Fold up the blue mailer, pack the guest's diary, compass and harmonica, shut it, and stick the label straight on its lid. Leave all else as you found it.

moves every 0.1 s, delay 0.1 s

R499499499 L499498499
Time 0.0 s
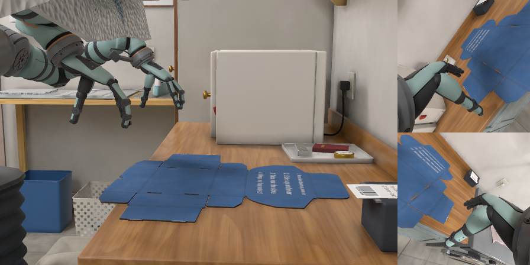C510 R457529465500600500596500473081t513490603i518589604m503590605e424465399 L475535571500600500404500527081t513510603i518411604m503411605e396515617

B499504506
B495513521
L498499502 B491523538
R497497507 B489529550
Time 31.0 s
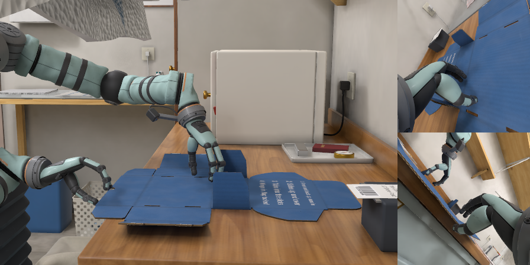C510 R451569487575560473561421495028t513519605i518560605m503559605e396566426 L502565514500600501435500576048t513491604i518431605m504430605e443525590

hold
R500499499
hold
Le499506497
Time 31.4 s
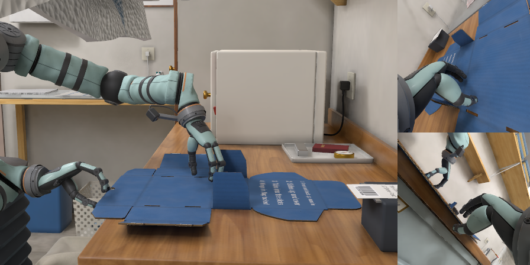C510 R450570489579556474557418496028t513519605i518560605m503559605e396566427 L502565514500600501435500576048t513491604i518431605m504430605e443525590

L499498499e495519491
Le491529486
Le489531482
Le488529479
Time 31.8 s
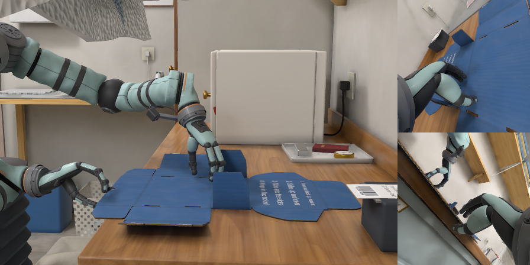C510 R450570489579556474557418496028t513519605i518560605m503559605e396567426 L502565514500600500435500576048t513491604i518431605m504430605e441532587

Le488527476
L499499500500499500500e491519481
Le496508491
L499498500
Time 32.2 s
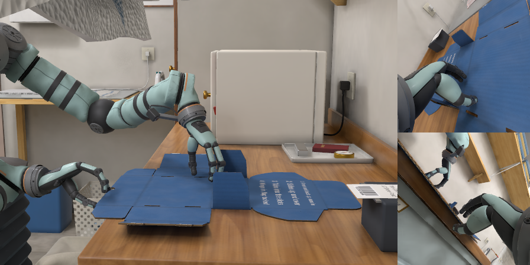C510 R450570489579556474557418496028t513519605i518560605m503559605e396566426 L502565514500600500435500576048t513491604i518431605m504430605e436543578

hold
hold
R505498500e507497500 L499502500
R511498499e511495500 L499507500
R514498499e510495499 L499509500
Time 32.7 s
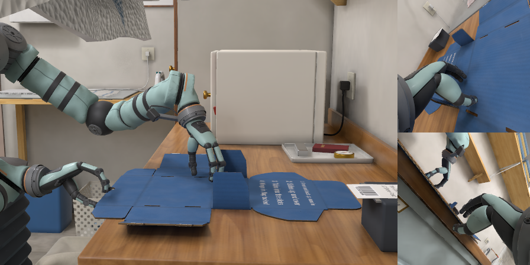C510 R451570489579556474557418496028t513519605i518560605m503559605e397566427 L502566514500600500434500575048t513491604i518431605m504430605e436544578

R514496499e510495500 L499508500
R511491499501500503500e510495499 L499506501
R510485499501500506500 L499506501
R509482499502498510500
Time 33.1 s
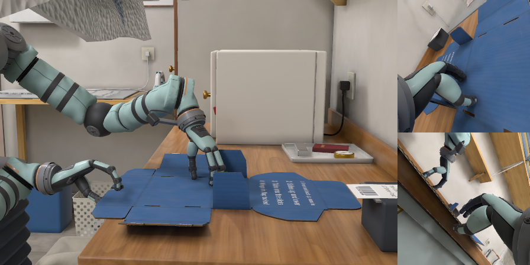C510 R457568488578557474559419496028t512519605i518560605m503559605e401564426 L502568514500600500434500575048t513491604i517430605m503430605e435545578

R508481498505496513500 Lt500501501
R508484498507495514500t501504499
R508487499507495514500t502506499
R507489499508494514500t502507499e505495495
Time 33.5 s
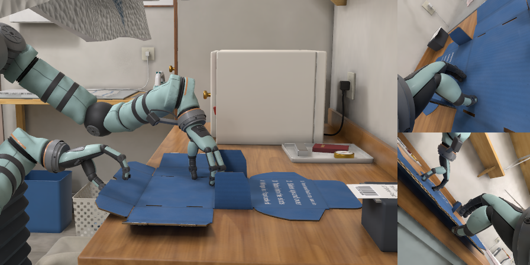C510 R460562488567572482573432494032t512514605i518560605m503559605e403562425 L502568514500600500434500575048t513490604i517430605m503430605e435545577

R507490499509494514500t502508499e505494494 Lt500502501m500499501
R508492499509495514500t502508499e504496497 Li501500501
R508493499509496514500t501509499e504497499 Lt500503500
R508493498509496514500
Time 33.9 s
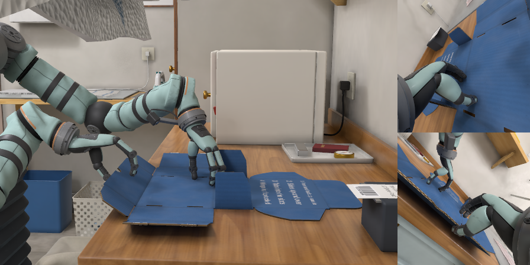C510 R463559488550587497586450494031t513516605i518560605m503559605e405560422 L502568514500600501434499575047t513490605i518430605m503430605e435544577

R509494499510496514500t501509499 Li500500499
R510495499510497515500 Lt500504500
R511496499510498514500
R512497500510498514500 Lm501499500
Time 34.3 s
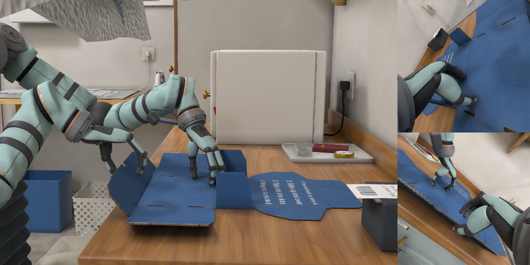C510 R466557487529595514596471493028t512519605i518560605m503559605e407559423 L502568514500600500434500575047t513490605i518430605m503430605e435544577

R512497501511499514500e510494501 Lt500504500
R512497501510499513500t503508499e510493501
R511498500509499512500 Lt500505500
R506499501506500507500
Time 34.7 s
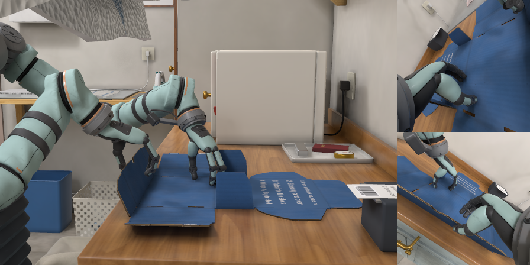C510 R470557488509595529600493493028t511519605i518560605m503559605e410557424 L502568514500600500434500575048t513490604i518430605m503430605e435545577

R502499501 Li500500501
hold
Rt504506498 Lt500505500
R501500501499500501500t503504499i500499500m500497500 Lm500499501
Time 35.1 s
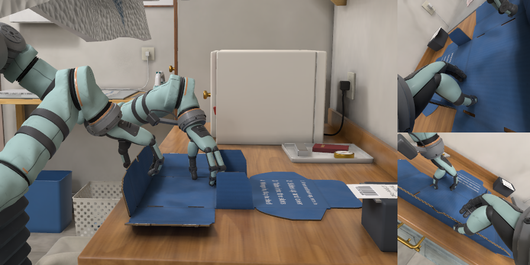C510 R471556488503594535600499493027t512520605i518560605m503559605e411557424 L502568513500600500434500575048t513491604i518431605m504430605e435545577

R500500500499499501500t502501500i500496500m500495500
R499500500500498500500t501500500m500495500
R498500500500498500500i500496500m500495500
R498499500499498500500i500496500m500495500
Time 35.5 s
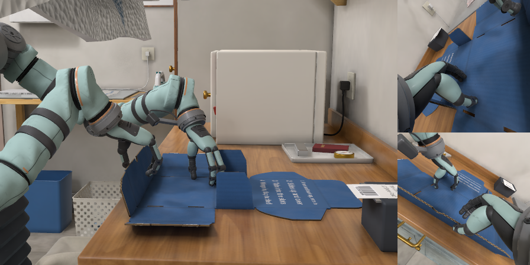C510 R471556488502594534600500495025t512519605i518557605m503556605e411557423 L502568514501600500434501575050t513492604i518430606m504430605e435545578

R498499500499498500500t501502500m500495500 Lm500500501
R498499499500498500500i500496500m500495500
R497499499500498500500t500502500i500496500m500495500 Lt500501500
R497499499500498500500i500496501m500495500 Li501500499
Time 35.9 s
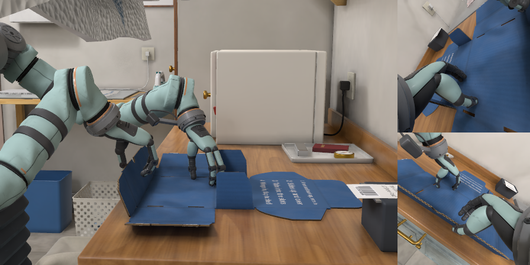C510 R470556488501594534600500499021t513517605i518553605m503549605e410556422 L502568514501600500434501575051t513493604i518430606m504430605e435545578

R498499499500497500500i500496501m500495500
R498499499i500495500m500495500
R498499499500498501500i500493499 Lt500500501
R498499500500497501500t500509499i500496499m500499499 Lt500499501i499500501
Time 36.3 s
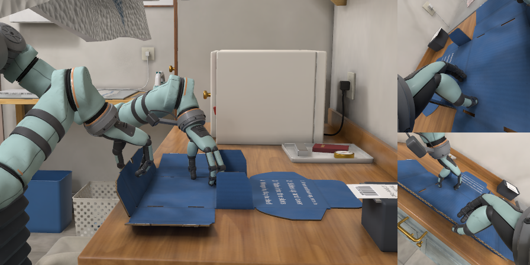C510 R469556487500594534600499502017t513517605i518549606m503544606e409556421 L502568514501600500434501575051t513493604i518431605m504430605e435545578

Rt501521495i499490495m500496497
R500499500t503532488i499484491m501492495 Lt500499500i499501500m500501500
R500499500t504535482i499481488m501490493 Lt500490499i500507499m500504499
Rt504530484i499485491 Lt501480497i500514498m500507499
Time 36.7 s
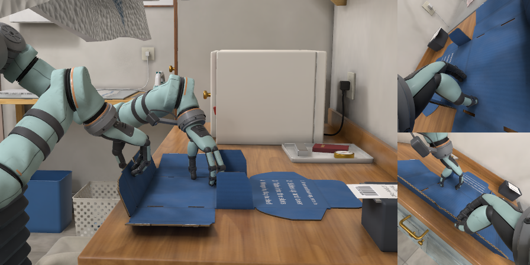C510 R468556487498594534600500505000t513528603i517538602m504540604e409556420 L502568514500600500434500575050t513493605i518430606m504430605e435545577

Rt504531484i499484491m500488494 Lt502472494i500517497m500510498
Lt501477496i500508499m500506499
R501500500m501487493 Lt501489499i500498501m500500501
Rt505532483 Lt499516502i500484502m500492502
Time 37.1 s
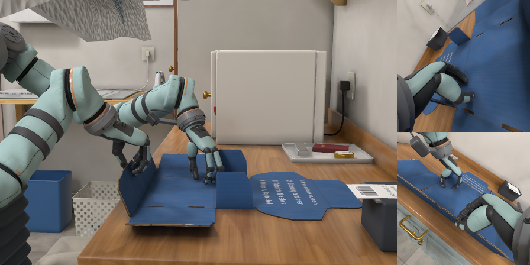C510 R468556487499594534600499505000t512528603i517537602m503540604e409556420 L502568514500600501434499575022t513476602i518446603m504438603e435545577

R500500500 Lt499523503i500479503m500489503
Lt499526502i500478502m500488502
Lt499522500i500483500m500490501
Lt500517499i500487499
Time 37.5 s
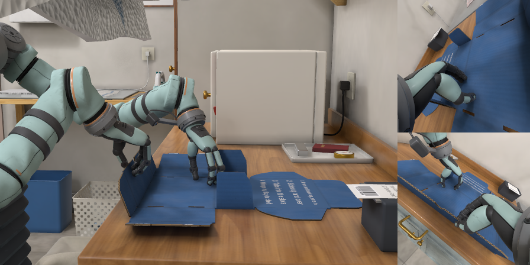C510 R468556487499594534600499505000t513528603i517537602m504540604e409556420 L502568514500600500434500575043t513487604i517433605m504431605e435545578

Li500496499
R502500500 Li500506500
R505501500 Lt500503500i500508501
R507501500 L500498501t500499500i500508501m499496502
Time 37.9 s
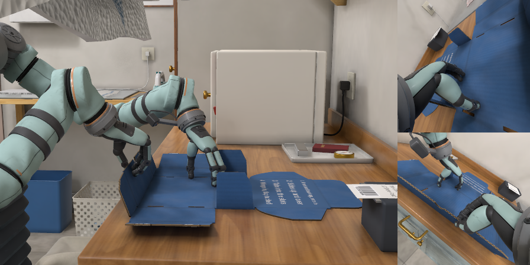C510 R469556487499594534600499505000t513528603i517537602m504539604e409556420 L502568514501600500434501575064t513502604i517423605m504429604e435545578

R508501499 L500485501t500496500i500508500
R507502500 L500469500500499501500t500491500i500505500m500499501
L499456500500498501500t500491501i500501500m500504500
L491456507500498502500i500499500m501505499
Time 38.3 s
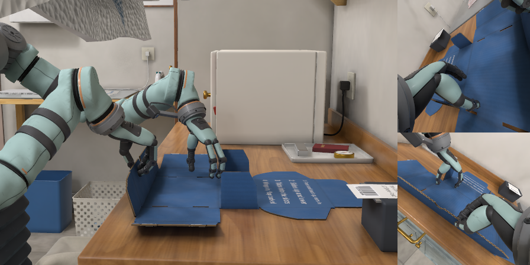C510 R472556487498594534600500505000t513527604i517536602m504538603e411555421 L502561514500600500434500575058t513498604i517431605m503425606e437542578

R499501500 L478465517499497505500t500496500
L468477525498496508500
L462489531498495509500m500501500
L459496533498496510500e483502537
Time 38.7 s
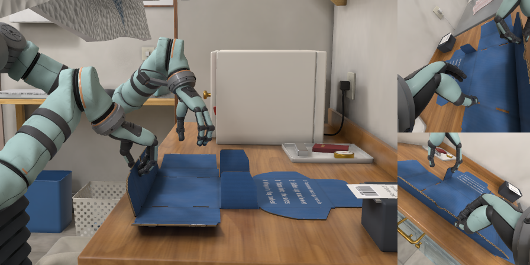C510 R472556487499594534600500505000t513527604i517536602m504538603e411555421 L494546520494600498430497571049t513491604i517430605m504430605e438537586

L458497533498496511500e480500538
L458498533498496511500e478496539
L458498533498496511500e475494539
L458503525499497510500e474498533
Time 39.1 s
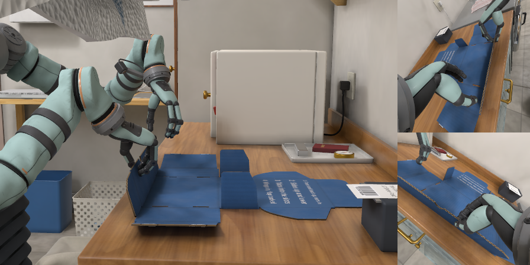C510 R472556487499594534600500505000t513527604i517536602m504538603e411555421 L475545535480598494426489567048t513491604i517430605m504430605e429537604

L460511513499500507500e475505522
L470520504498501503500e474517511
Rt505533482i499487492m501491494 L485528502497499499500e471529500
L501526503496496496500
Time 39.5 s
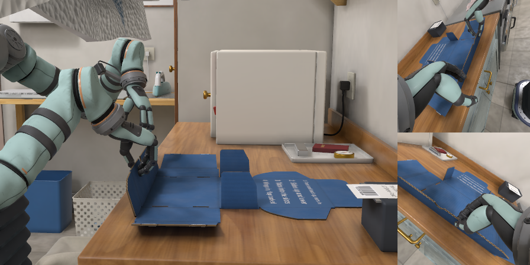C510 R472556487499594534600500505000t513527604i517536602m504538603e411555421 L459550542472596491426485566048t513491604i517430605m504430605e417540614

L514516506496493496500
L522508505497491496500
L526503500498489496500
L525500492499487497500e509508484
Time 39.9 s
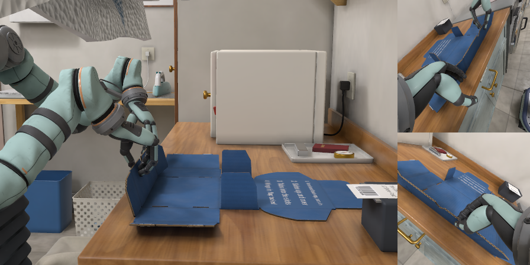C510 R472556487499594534600500505000t513528603i517536602m503538604e411555421 L464558544479596483420493559048t513491604i517430605m504431605e409549611

L521498484499485497500m499499500e511508480
L517497479499484497500m499498500e511508479
L512497475499484497500
L507498472499486497500m500499500
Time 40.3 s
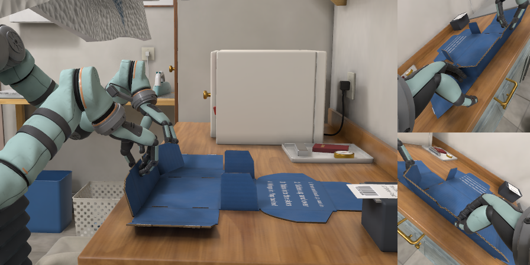C510 R472556487499594534600500505000t514528603i517537602m503538603e411555421 L474558538487597477408497540048t513491604i517431605m503430605e414552604

L502498471500488498500m501500500
L495498472500492500500i501499500
L488498473500497500500i501498500m500501500
L484498477
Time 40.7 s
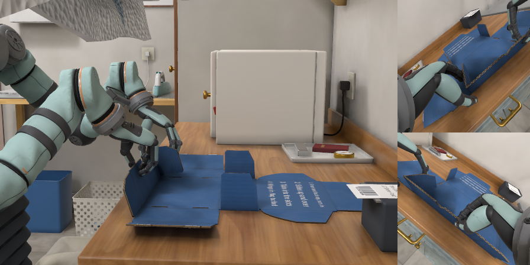C510 R472556487499594534600499505000t514527603i517537602m503538603e411555421 L476558526494597475403500522049t513491604i517431605m504430605e419554594

L480499483500500500500
L483499489
L491499496i501501501
L497499499
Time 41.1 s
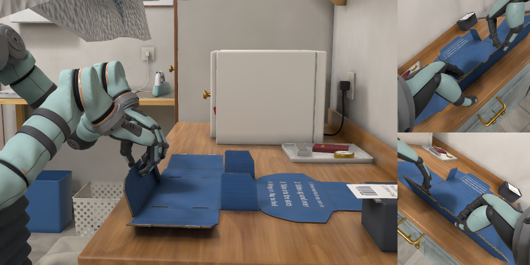C510 R472556487499594534600499505000t514527604i517537602m503538603e411555421 L469558518495597475402500521050t513491604i518428605m503430605e419556589

Rt503532482 Li501503500
Li500504500
Lt500495500i500498500
hold
Lt500495500i500498500
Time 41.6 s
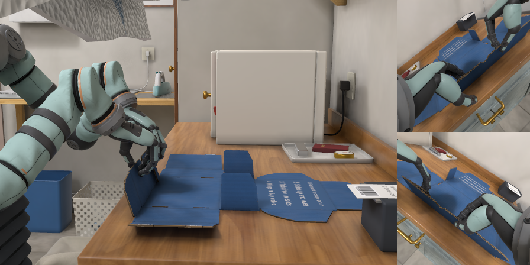C510 R472556487499594534600499505000t513527603i517536602m503538603e410555421 L468558518494597475402500521049t513489604i518427606m503430605e419556589

Lt500496500
Lt500496500i500499500
hold
Lt500497500
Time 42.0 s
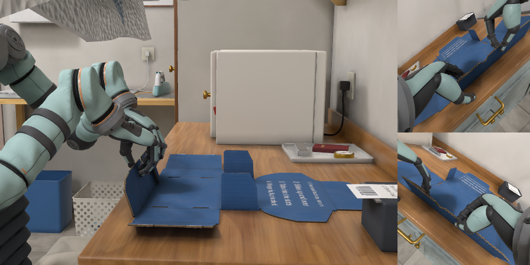C510 R472556487499594534600499505000t513527603i517536602m503538603e411555421 L468558518494597475402500522044t513484604i518425606m503430605e419556589

Li500499500
Lt500497500
hold
Li499499500
Lt499498500
Li500499500
Lt500498500i500499500
Lt500498500i500499500
Lt500498500i500499500
Lt500498500i500499500
Lt500498500i500499500
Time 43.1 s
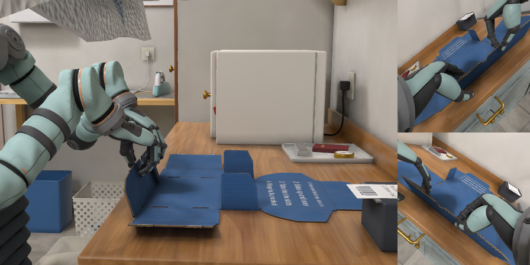C510 R472556487499594534600499505000t513527603i517536602m503538603e411555421 L468558518494597475402500522039t513477604i518422606m503430605e419556589

Lt500498500i500499500
Li500498500
Lt500498500
hold
Li500498499
Li500501500m500502500
Lt501489496i500510501m500506499
Lt502476490i499520501m501510498
Lt504470484i499525499m501514497
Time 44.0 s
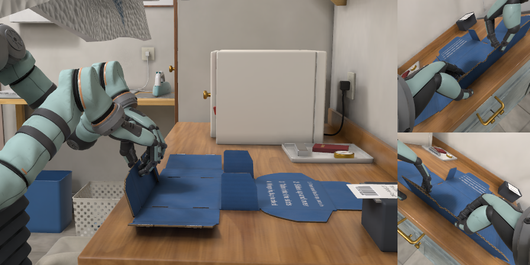C510 R472556487499594534600499505000t513527603i517536602m503538603e411555421 L468558518494597475402500522033t513472604i518423606m503430605e419556589

Lt503480488
Lt502483491i500522494m500515497
L499499500t502482491
Lt502481490m500515497
